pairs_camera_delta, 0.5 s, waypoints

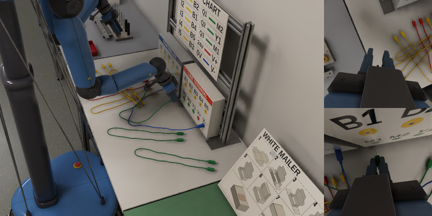R 57 -46 1767, 34 60 73, 38 62 -69, 11. L -231 -410 2021, 45 73 52, -15 63 -76, 26. Base. Camera 1182, 5 -76 -65

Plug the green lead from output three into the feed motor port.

R: position x=+7 y=-1 z=+1 rotation rx=+0.2 ry=+0.2 rz=-0.3 grip=-11 | L: position x=+1 y=+0 z=+1 | base forward=+0 left=+0 turn_left=+0.0
